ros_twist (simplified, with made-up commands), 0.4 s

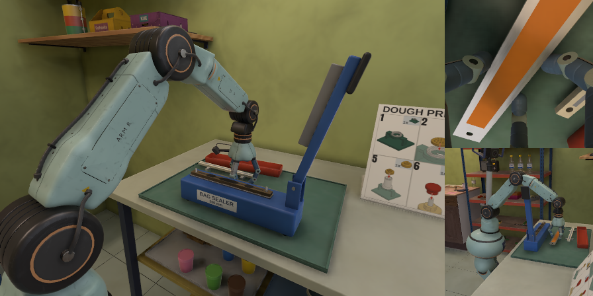R 497 -244 36, 0 0 -100, 93 -36 0, 51, tips 0 -37 147, 28 17 146, -27 16 146. Base. Camera -266 -315 423, 93 17 -33, 19 -98 1

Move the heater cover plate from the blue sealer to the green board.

twist: {linear: {x: 0.000, y: 0.000, z: 0.000}, angular: {x: 0.00, y: 0.00, z: 0.00}}
gripper: {position: 0.068}
thumb: {thumb_x: 0.000, thumb_y: -0.021, thumb_z: 0.000}
index: {index_x: 0.022, index_y: 0.012, index_z: 0.000}
middle: {middle_x: -0.025, middle_y: 0.016, middle_z: 0.000}
cmd_vel: {linear: {x: 0.000, y: 0.000}, angular: {z: 0.000}}
